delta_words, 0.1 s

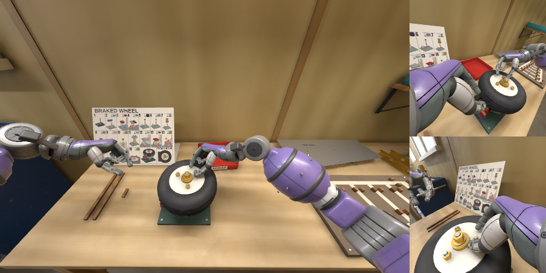R -36 365 335, -66 69 -30, -49 -8 87, 16, tips 16 24 125, 15 66 125, 7 44 74, -10 40 66. L -247 312 290, 67 67 -32, -43 0 -90, 9, tips 15 -30 125, 15 -64 125, 6 -44 74, -10 -40 66. Base. Head 0 34. Camera 1359, 0 56 83, 100 0 0

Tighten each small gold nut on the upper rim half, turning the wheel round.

R left 4 down 1 away 3 ccw 6 close 14t496503500i500500500m500500500r500500500 L right 0 close 1t500501500i500500500m500500500r500500500 B500500500
